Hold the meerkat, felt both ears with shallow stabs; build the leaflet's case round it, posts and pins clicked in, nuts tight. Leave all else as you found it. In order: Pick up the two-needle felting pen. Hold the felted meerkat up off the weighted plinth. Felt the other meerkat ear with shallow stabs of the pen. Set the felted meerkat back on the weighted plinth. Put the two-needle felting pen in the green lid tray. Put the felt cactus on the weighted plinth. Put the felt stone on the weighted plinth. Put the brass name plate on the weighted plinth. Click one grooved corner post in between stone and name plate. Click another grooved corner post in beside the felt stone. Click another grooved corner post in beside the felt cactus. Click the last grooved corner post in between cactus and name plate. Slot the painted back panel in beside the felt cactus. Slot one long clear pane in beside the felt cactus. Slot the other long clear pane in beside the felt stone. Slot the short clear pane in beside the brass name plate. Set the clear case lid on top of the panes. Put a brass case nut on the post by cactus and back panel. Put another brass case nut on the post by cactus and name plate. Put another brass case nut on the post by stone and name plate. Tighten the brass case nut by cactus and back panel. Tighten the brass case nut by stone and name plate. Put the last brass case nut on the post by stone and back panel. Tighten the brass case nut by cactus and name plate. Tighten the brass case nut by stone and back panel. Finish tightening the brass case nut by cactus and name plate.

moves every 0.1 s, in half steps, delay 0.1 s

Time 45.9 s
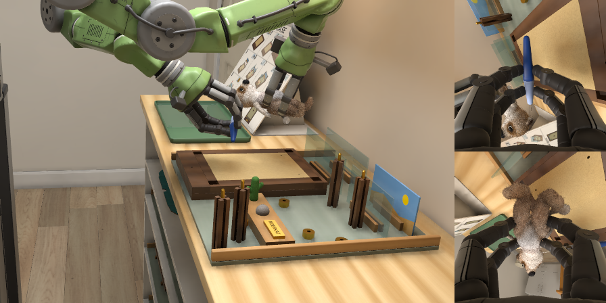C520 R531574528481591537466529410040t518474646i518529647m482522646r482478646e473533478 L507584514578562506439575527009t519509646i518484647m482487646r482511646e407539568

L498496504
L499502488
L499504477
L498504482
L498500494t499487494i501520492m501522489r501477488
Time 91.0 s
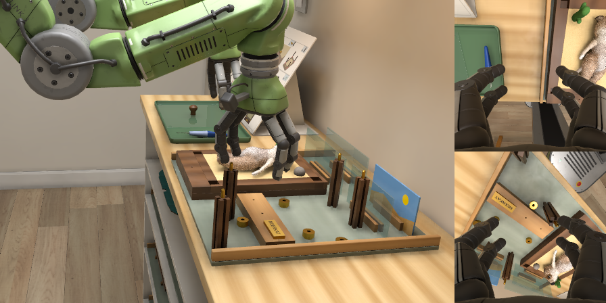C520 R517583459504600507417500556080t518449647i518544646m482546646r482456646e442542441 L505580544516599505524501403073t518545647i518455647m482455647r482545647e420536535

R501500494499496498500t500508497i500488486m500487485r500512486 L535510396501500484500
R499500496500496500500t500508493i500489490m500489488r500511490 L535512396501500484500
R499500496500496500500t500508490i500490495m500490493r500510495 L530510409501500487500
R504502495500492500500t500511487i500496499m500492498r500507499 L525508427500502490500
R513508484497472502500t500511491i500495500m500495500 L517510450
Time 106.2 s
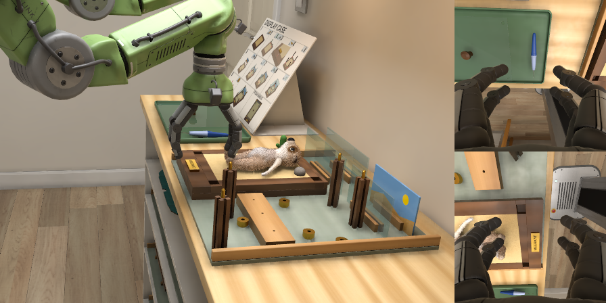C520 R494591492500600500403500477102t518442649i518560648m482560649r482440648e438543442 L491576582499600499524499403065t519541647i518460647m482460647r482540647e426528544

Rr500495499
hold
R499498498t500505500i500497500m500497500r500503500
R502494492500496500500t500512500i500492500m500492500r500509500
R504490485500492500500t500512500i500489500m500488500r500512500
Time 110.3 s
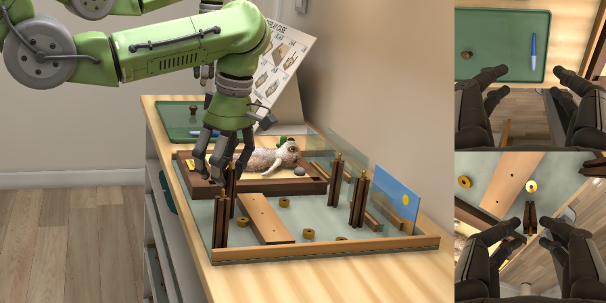C520 R503593468493600505439500420025t518480646i518520647m482521647r482480647e435539439 L491576582499600499524499403065t519541647i518460647m482460647r482540647e426528544

Rt500504500i500494500m500494500r500505500
Rt500504500i500494500m500494500r500505500
Rt500505500i500497500m500494500r500505500
Rt500499500i500499499m500494500r500505500
Rm500494500r500506500
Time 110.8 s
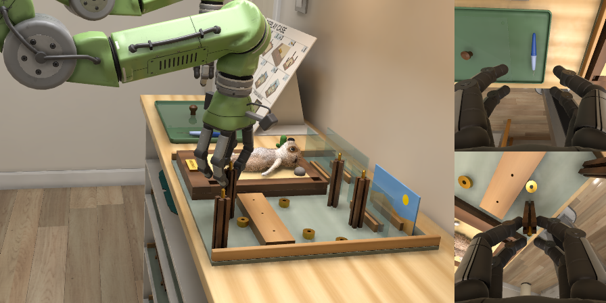C520 R503593468493600505439500420015t518484647i518515648m482511647r482488647e435539439 L491576582499600499524499403065t519541647i518460647m482460647r482540647e426528544

Rm500494500r500506500
Rm500495500r500506500
Rt500508497i500490496m500490495r500509495
Rt500519492i500474487m500475485r500524485
R499498498t500523489i500469483m500471480r500529481
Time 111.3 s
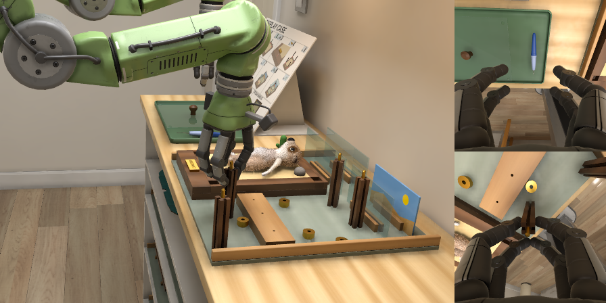C520 R503593468493600505439500420013t518484646i518513646m482505646r482494646e435539439 L491576582499600499524499403065t519541647i518460647m482460647r482540647e426528544

R498486501i500469483m500472481
R498476504500504500500t500522489i500468482m500471480r500529481
R495478518500518500500i500468481m500470480r500530480
R494480531500532500500t500523488i500467480m500469479r500531479
R493480539500548500500t500524488i500466480r500532479
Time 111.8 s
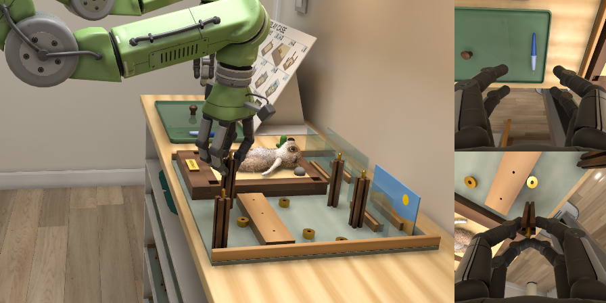C520 R502589471494600506432500426011t518485646i518512646m482504645r482494645e435538439 L491575582499600499524499403065t519541647i518460647m482460647r482540647e426528544

R492480544500558500500t500525487i500465479m500468477r500532478
R491482543500558500500t500527486i500462476m500465475r500535475
R491482540502554499500t500530483i500459472m500462470r500539471
R494490533503540501500t500533480i500455467m500459465r500542466
R495496525501524502500t500534478i500453463m500456461r500544462
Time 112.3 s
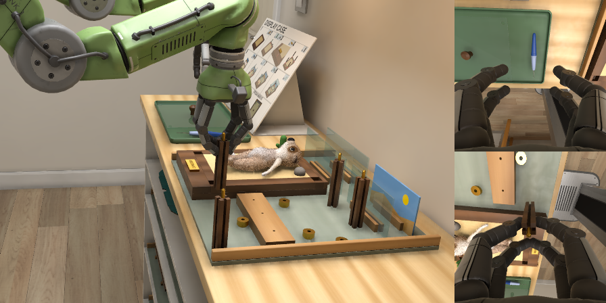C520 R501584482498600508405501468011t518486646i518512646m482504645r482495645e437540440 L491576582499600499524499403065t519541647i518460647m482460647r482540647e426528544

R496498512
hold
hold
R493502515
R488504532501502497500
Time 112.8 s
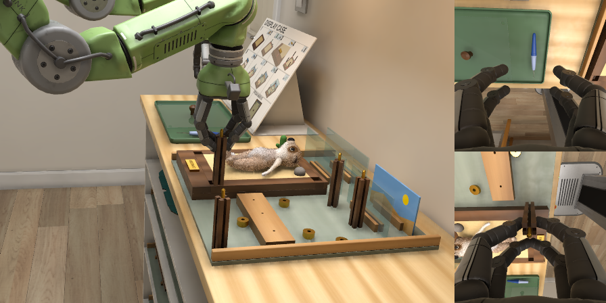C520 R500584485498600509403500475010t518486645i518513646m482504645r482495645e438541441 L491576582499600499524499403065t519541647i518460647m482460647r482540647e426528544

R488504535
R492504527
R496504515
hold
hold
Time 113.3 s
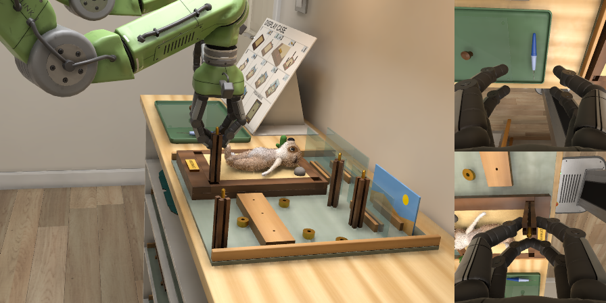C520 R498585493499600508403501476010t518486645i518513646m482504645r482495645e439542443 L491576582499600499524499403065t519541647i518460647m482460647r482540647e426528544

hold
R498502497
R499506498
R500508500
R500510500
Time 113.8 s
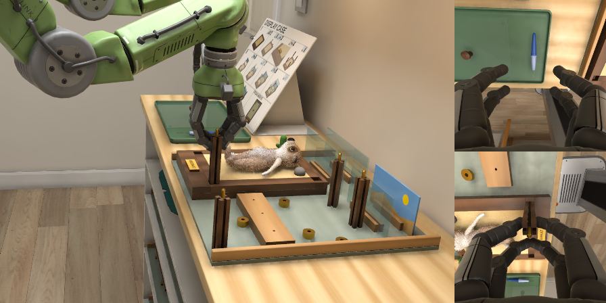C520 R499586492499600509403501476010t518486645i518513646m482504645r482495645e439543443 L491575582499600499524499403065t519541647i518460647m482460647r482540647e426528544

R497510499
R496510498
R499510498
R499510498
R499510498
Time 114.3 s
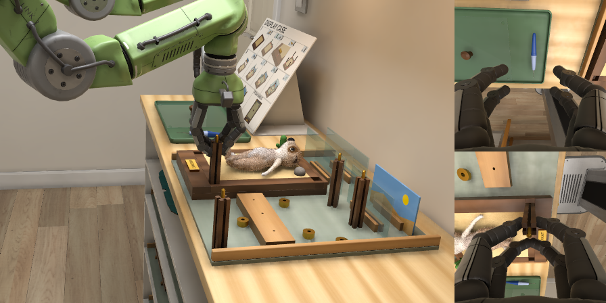C520 R499590493499600509403501476010t518486645i518513646m482504645r482495645e439544442 L491576582499600499524499403065t519541647i518460647m482460647r482540647e426528544

R499512498
R498516497
R498518497
R500498500
R499498498
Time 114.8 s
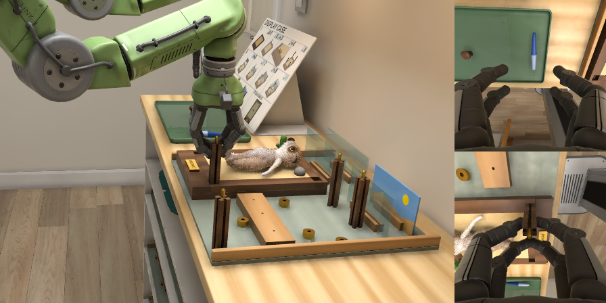C520 R499590493500600508403502476010t518487645i518513645m482504645r482495645e439544442 L491575582500600499524499403065t519541647i518460647m482460647r482540647e426528544

hold
hold
hold
hold
R499500498t500525486i500463477m500466475r500534476
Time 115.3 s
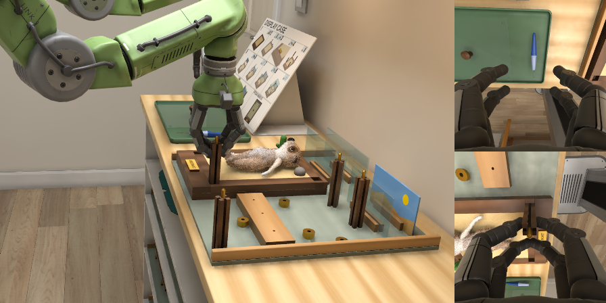C520 R498590493499600508403501476010t518487645i518513645m482504645r482495645e439544442 L491575582500600499524499403065t519541647i518460647m482460647r482540647e426528544

R498498497t500508497i500488496m500489495r500511495
Rt500499500i500500501m500501500r500499500
R499494498t500499500i500501500
R499478498t500499499i500501499m500501499r500499499
R499462498t500499499i500501499m500501499r500499499
R499452498t500494500i500505499m500508500r500492500
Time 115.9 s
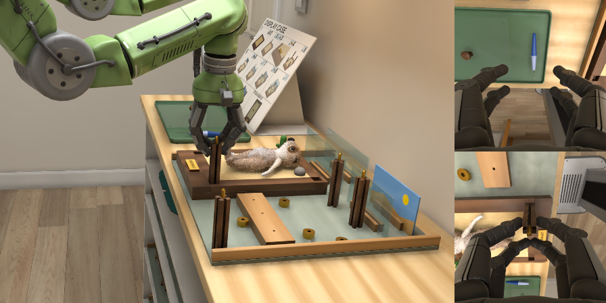C520 R499588493499600509403501476016t518484645i518516647m482507646r482492646e439543442 L491576582499600499524499403065t519541647i518460647m482460647r482540647e426528544

R499452498t500492501i500507500m500514501r500487501
R508462494498494501500t500495501i500505500
R521474488498486501500t500499501i500503501m500508501r500492501
R543482478500470500500t500501501
R563490469500454500500m500502500
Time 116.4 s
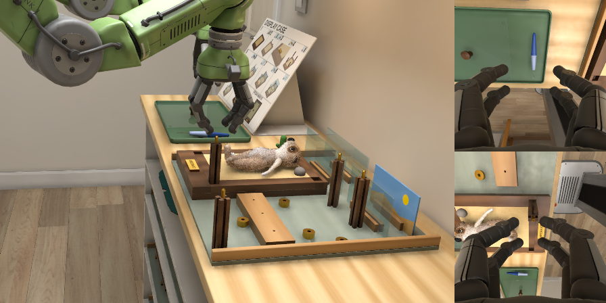C520 R501577491498600508404501471029t518477646i518522646m482520646r482480646e442538444 L491575582500600499524499403065t519541647i518460647m482460647r482540647e426528544

R576494463500440500500
R582496461500428500500
R578496461499424498500
R573496462501422497500
R570498464501422497500
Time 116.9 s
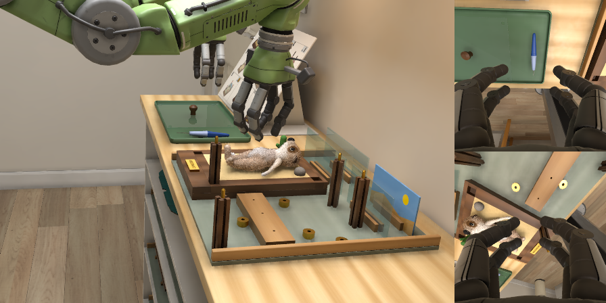C520 R521576482493600506436500423029t518478647i518522647m482522646r482478646e456530449 L491576582499600499524499403065t519541647i518460647m482460647r482540647e426528544

R568500465499422498500
R571498466499420498500
R573498465499420498500
R577500464499422498500
R581500462501426497500
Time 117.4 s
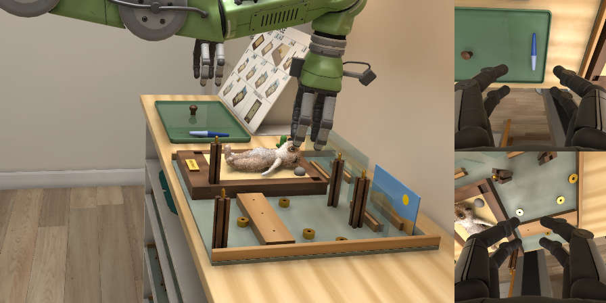C520 R544576471490600498513500401029t518478647i518522647m482522646r482478646e477518451 L491576582500600499524499403065t519541647i518460647m482460647r482540647e426528544

R576498463501438497500
R567500467501452497500
R545506477501470497500
R521512488501486497500
R505510497
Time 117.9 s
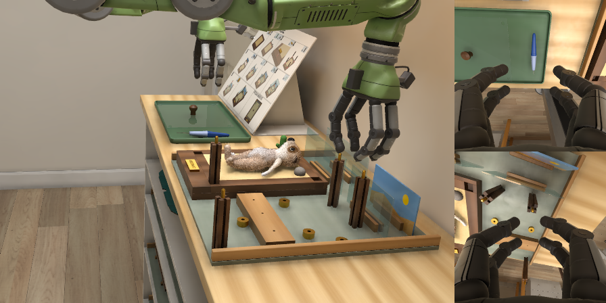C520 R561577463492600495554500416029t518478647i518522647m482522646r482478646e490513451 L491576582499600499524499403065t519541647i518460647m482460647r482540647e426528544

R500502500499498498500
hold
hold
hold
hold
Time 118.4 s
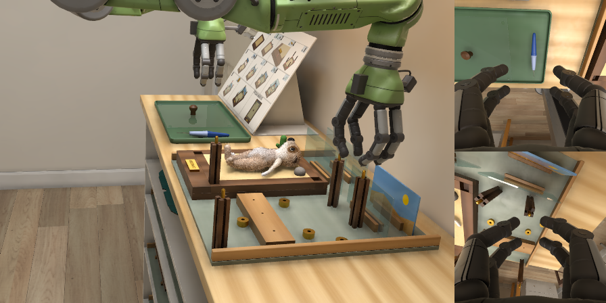C520 R562578463493600494557500418029t518478647i518522647m482522646r482478646e490513451 L491575582500600499524499403065t519541647i518460647m482460647r482540647e426528544

R496506501500514500500
R494514502502526499500
R491524501502528499500
R491532501500526500500
R496538501500516500500
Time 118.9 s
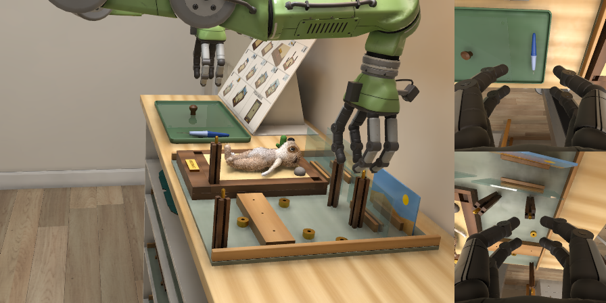C520 R561582463492600496541500409029t518478647i518522647m482522646r482478646e490516450 L491575582499600499524499403065t519541647i518460647m482460647r482540647e426528544

R498542501
R499540498
R499534498
R497518499
hold
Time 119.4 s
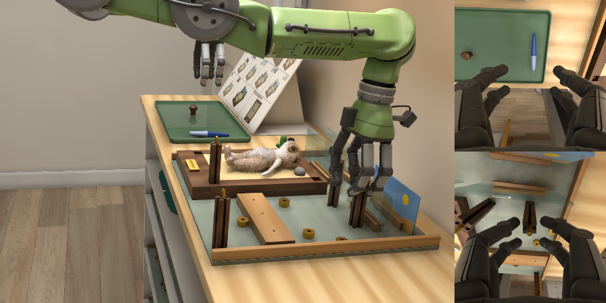C520 R561593463491600497537500407029t518478647i518522647m482522646r482478646e491520450 L491576582499600499524499403065t519541647i518460647m482460647r482540647e426528544

R497498499
hold
Rt500503500i500497500m500498500r500502500
Rt500505500i500495500m500495500r500504500
Rt500505500i500495500r500504500
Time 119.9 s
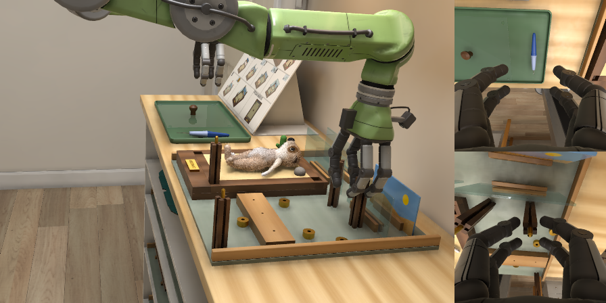C520 R561593464492600497537500407026t518479647i518521647m482521646r482479646e490520450 L491575582499600499524499403065t519541647i518460647m482460647r482540647e426528544

Rt500505500i500495500m500495500r500504500
Rt500505500i500495500m500495500r500504500
Rt500505500i500495500m500495500r500504500
Rt501500500i500499500m500495500r500505500
Rt500500499m500495500r500505500
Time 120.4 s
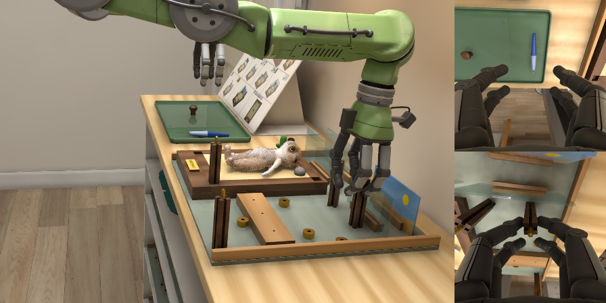C520 R561593464492600497537500407015t518485647i518516648m482513646r482485646e490520450 L491575582499600499524499403065t519541647i518460647m482460647r482540647e426528544

Rm500495500r500505500
Rm500495500r500505500
Rm500495500r500505500
Rm500496500r500505500
Rt500507498i500489496m500491496r500509496
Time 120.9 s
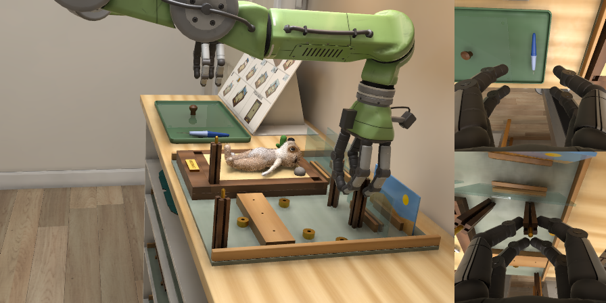C520 R561593464492600497537500407016t518484647i518516647m482507647r482492647e490520450 L491576582499600499524499403065t519541647i518460647m482460647r482540647e426528544

Rt500521490i500469483m500472482r500527482
Rt500532480i500455468m500458465r500541466
Rt500535476i500452463m500456460r500544461
R497496499r500543462
R497486499t501534478
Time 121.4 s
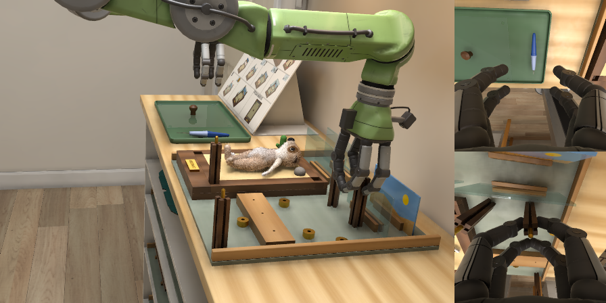C520 R561593464492600497537500407010t518488645i518514646m482504645r482495645e490520450 L491576582499600499524499403065t519541647i518460647m482460647r482540647e426528544

R496478501t501533479r500543463
R488478508
R476482519500502500500
R459482535
R446482549499504503500
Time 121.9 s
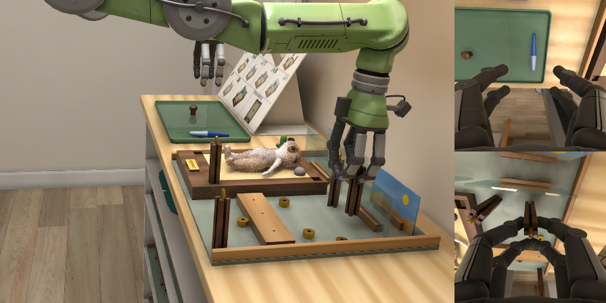C520 R557588467492600497536500407010t519488645i518514646m482504645r482495645e488520451 L491576582499600499524499403065t519541647i518460647m482460647r482540647e426528544

R443482558499506503500
R449484564500506500500
R467488561500508500500
R486490558500512500500
R507490553500512500500
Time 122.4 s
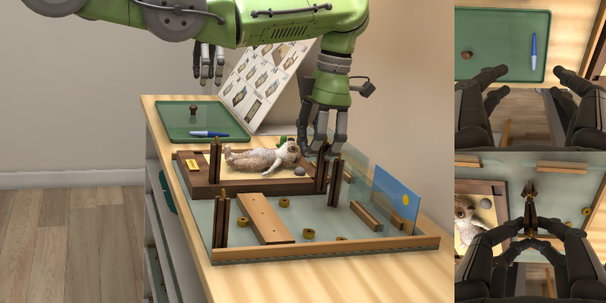C520 R545584483492600497530500405010t519488645i518514646m482504645r482495645e478522456 L491575582500600499524499403065t519541647i518460647m482460647r482540647e426528544

R518492548501510502500
R518496534
R511502517502502499500
R502504503
R497500499
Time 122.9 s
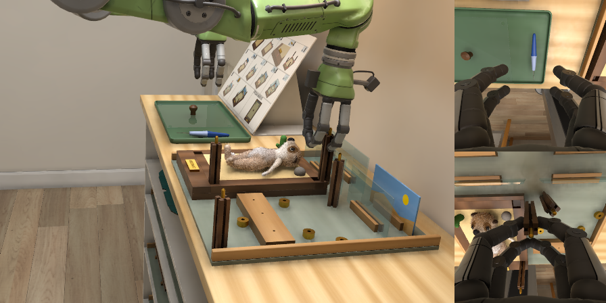C520 R549584493491600497524500403010t519488645i518514646m482504645r482495645e484520462 L491576582499600499524499403065t519541647i518460647m482460647r482540647e426528544

hold
hold
R494500516497498499500
R492502534
R490504536496498501500
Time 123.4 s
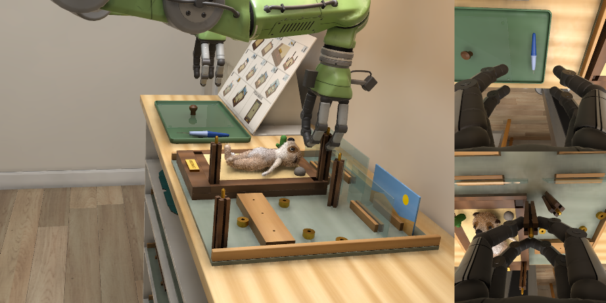C520 R548584495492600497525499403010t519488645i518514646m482504645r482495645e484520463 L491575582499600499524500403065t519541647i518460647m482460647r482540647e426528544

R489504527
R495502513500498500500
R497500502
hold
R498498497500500500500
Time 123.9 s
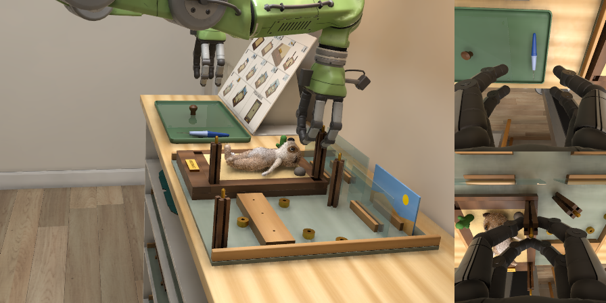C520 R547585500491599495527497404010t519488645i518514646m482504645r482495645e485519466 L491576582500600499524499403065t519541647i518460647m482460647r482540647e426528544

hold
R499502498
R497508499
R497510499t499533479i501452464
R498510497i501452464
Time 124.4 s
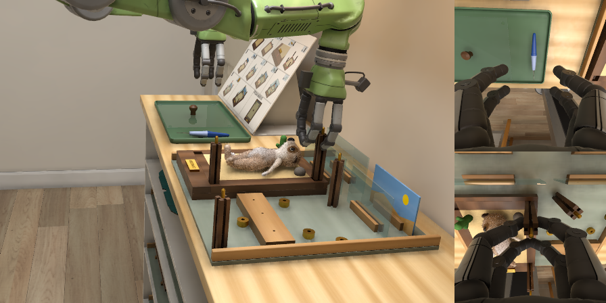C520 R547587500491599495527497404010t519488645i518514646m482504645r482495645e485519467 L491576582499600499524499403065t519541647i518460647m482460647r482540647e426528544

R498510497i501452464
R498510497i501452464
R499510498i501452464
R499510498i501452464
R497510499i501452464
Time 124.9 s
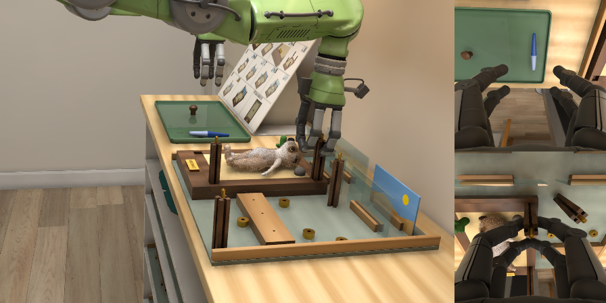C520 R548590500491599495527497404010t518488645i518514646m482504645r482495645e485520467 L491576582499600499524499403065t519541647i518460647m482460647r482540647e426528544

R496512498i501452464
R495516496i501452464
R495518496
R497518495
R502500499500500500500
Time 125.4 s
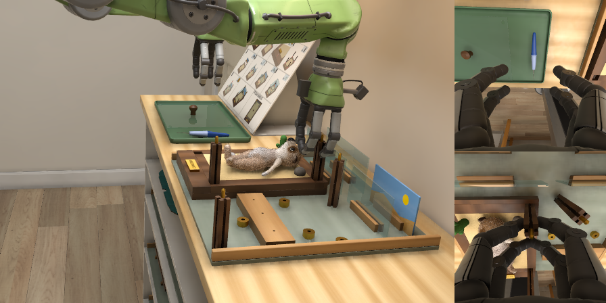C520 R547590500492600495526497404010t517488645i518514646m482504645r482495645e485521467 L491575582500600499524499403065t519541647i518460647m482460647r482540647e426528544

R499500498499500503500
hold
hold
hold
hold
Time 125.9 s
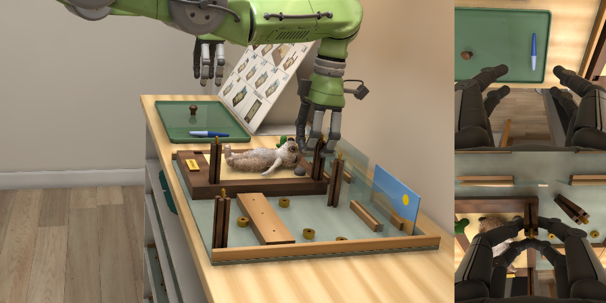C520 R547590500492600495526497404010t517488645i518514646m482504645r482495645e485521467 L491575582500600499524499403065t519541647i518460647m482460647r482540647e426528544

R498500497t501525486i500463477m500466475r500533476
Rt500508497i500487496m500489495r500511495
Rt500499500i500500501m500501500r500500501
R496496498t500499500i500501500r500499500
R496480498t500499499i500501499m500501499r500499499
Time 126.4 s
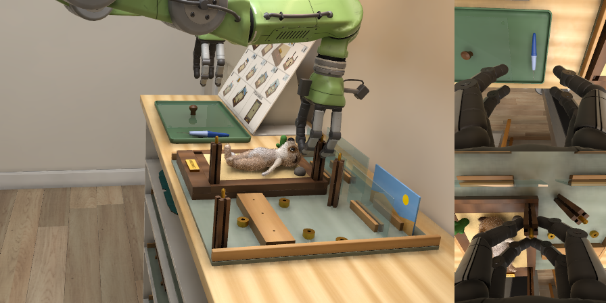C520 R547590500491600495526497404014t518486646i518516647m482507646r482494646e485521467 L491576582499600499524499403065t519541647i518460647m482460647r482540647e426528544

R499464498t500499499i500501499m500501499r500498499
R499454498t500494500i500505499m500507500r500492500
R499456498t500490501i500507500m500513501r500487501
R499466498498504501500t501493501i500505500m500512501r500488501
R499476496498510501500t501498501i500501501m500509501
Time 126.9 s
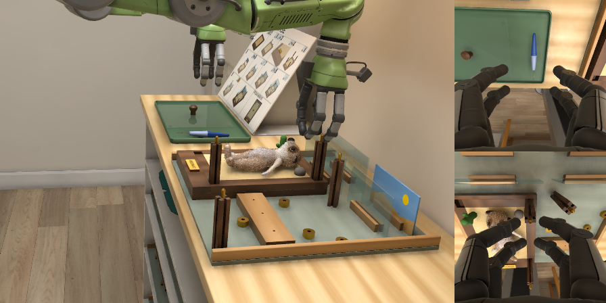C520 R547580500491599495525497403030t518477646i518522646m482518646r482482646e485517467 L491575582500600499524499403065t519541647i518460647m482460647r482540647e426528544

R504486492499524503500t501502501
R507492488499540503500
R510494486501556504500t500501500
R510494483501568504500r500499500
R509494484502572503500
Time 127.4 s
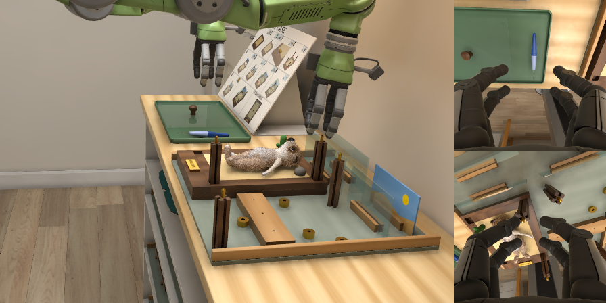C520 R550578498487599499490497401027t519478647i518522647m482522647r482479646e487516465 L491576582499600499524499403065t519541647i518460647m482460647r482540647e426528544

R507496485502574503500
R505496487502574503500
R505496487502574503500
R504496488504574502500
R505496487504574502500
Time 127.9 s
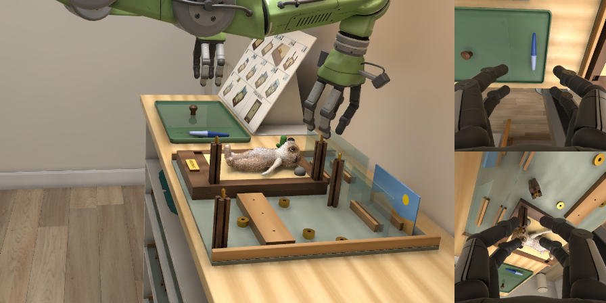C520 R552577495487599510428498431027t519478646i518522647m482522647r482478646e488520461 L491576582500600499524499403065t519541647i518460647m482460647r482540647e426528544

R504496488504574502500
R504496488504574502500
R504496488506574501500
R505494489504574499500
R503496491504574499500
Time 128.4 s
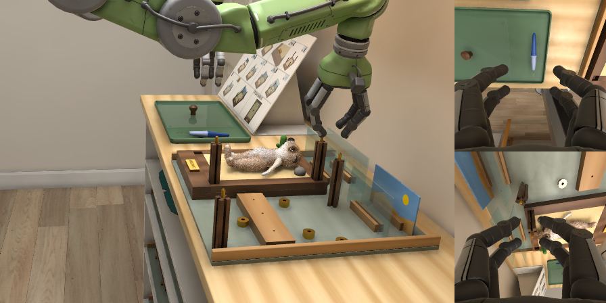C520 R554576492499598521400498502027t519478646i518522647m482522647r482478646e483530455 L491576582499600499524499403065t519541647i518460647m482460647r482540647e426528544

R503496491506576498500
R503496491505576497500
R503496491503574498500
R503496491503574498500
R503496491502574496500
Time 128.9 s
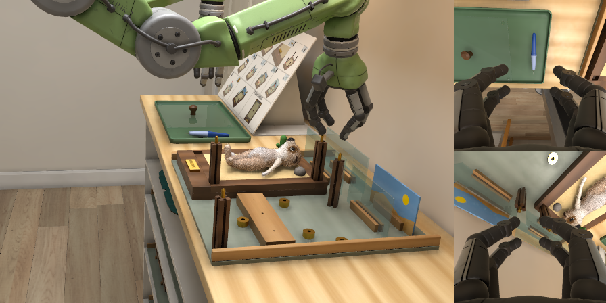C520 R556575490515597521421499562027t519478646i518522647m482522647r482478646e477535453 L491575582499600499524499403065t519541647i518460647m482460647r482540647e426528544

R504498492502574496500
R506496491502576496500
R505496489501576494500
R506496491501574494500
R508494490499574496500
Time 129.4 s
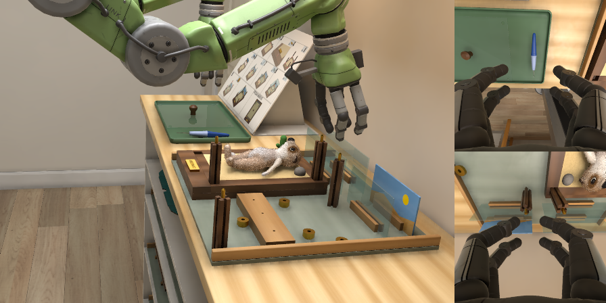C520 R558574487529595506481500598027t519478646i518522647m482522647r482478646e473539455 L491576582499600499524499403065t519541647i518460647m482460647r482540647e426528544

R508494490499570496500
R508494490498560494500
R506496491498548497500
R504504492499532498500
R501510494499516498500
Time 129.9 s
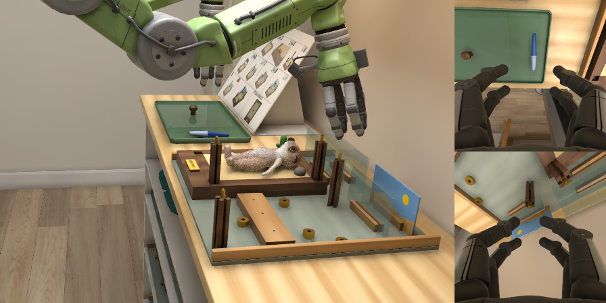C520 R561573484531594487536500593027t519478646i518522647m482522647r482478646e475537459 L491576582499600499524499403065t519541647i518460647m482460647r482540647e426528544

R498508497500506500500
R499502498
hold
hold
R499516498502496499500
R501536497502492499500
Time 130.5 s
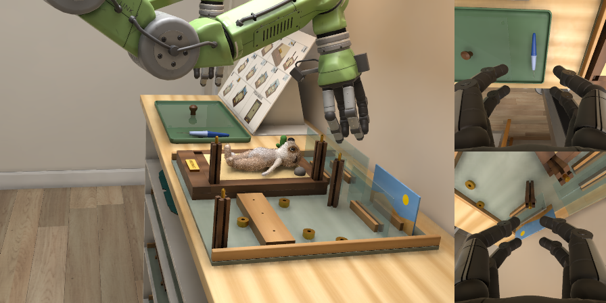C520 R561575484531594486541500591027t519478646i518522647m482522647r482478646e476537460 L491576582499600499524499403065t519541647i518460647m482460647r482540647e426528544

R501548497499494498500
R499552498
R497546499
R499532498
R499516498
